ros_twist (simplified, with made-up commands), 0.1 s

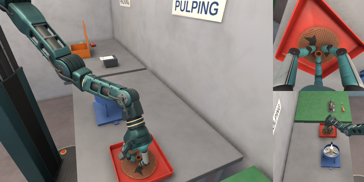R 523 -344 24, 0 0 -100, -41 91 0, 20, tips 0 -18 152, 15 9 151, -16 9 151. Camera 501 -715 548, 5 85 -52, 100 -7 -2

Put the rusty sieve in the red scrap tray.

twist: {linear: {x: -0.005, y: 0.001, z: 0.077}, angular: {x: 0.00, y: 0.00, z: 0.00}}
gripper: {position: 0.034}
thumb: {thumb_x: 0.000, thumb_y: -0.059, thumb_z: 0.000}
index: {index_x: 0.059, index_y: 0.032, index_z: 0.000}
middle: {middle_x: -0.054, middle_y: 0.033, middle_z: 0.001}
